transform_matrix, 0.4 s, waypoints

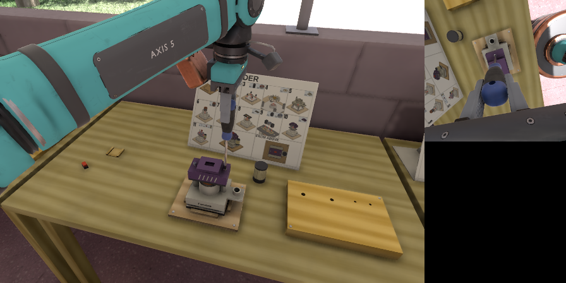R 590 -155 1155, 0 0 -100, -100 -9 0, 31. Camera 138 -316 1434, 73 32 -60, 41 -91 1
matrix: 0.094 -0.996 -0.004 0.590 -0.996 -0.094 0.002 -0.155 -0.002 0.004 -1.000 1.155; gripper: 0.031

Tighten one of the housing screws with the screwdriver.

matrix: -0.610 -0.793 -0.001 0.591 -0.793 0.610 0.005 -0.156 -0.003 0.004 -1.000 1.153; gripper: 0.022
